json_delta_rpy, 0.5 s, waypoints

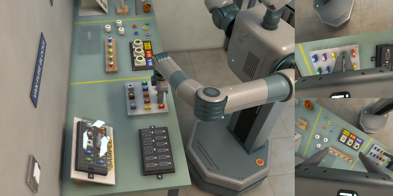R 437 -540 299, 0 0 -100, 0 100 0, 128. L 497 -116 36, 0 0 -100, 35 94 0, 8. Camera 968 679 1174, -29 -57 -77, -89 46 -1

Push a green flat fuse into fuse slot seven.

{"right": {"position": {"x": 0.1, "y": 0.1, "z": 0.0}, "rotation": {"roll": -0.1, "pitch": -0.1, "yaw": 0.0}}, "left": {"position": {"x": 8.1, "y": 11.0, "z": 55.2}, "rotation": {"roll": -0.1, "pitch": -0.2, "yaw": 7.3}, "grip": 0.00}}
